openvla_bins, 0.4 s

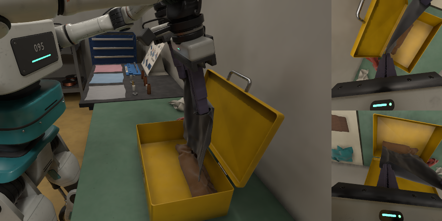R 88 -8 464, 26 82 50, -23 -45 86, 2. L 59 -122 642, 29 87 39, -64 48 -60, 2. Base. Camera 511, 3 -89 -46

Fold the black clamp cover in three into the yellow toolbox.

130 129 129 128 128 128 1 130 129 129 128 128 128 0 128 128 128
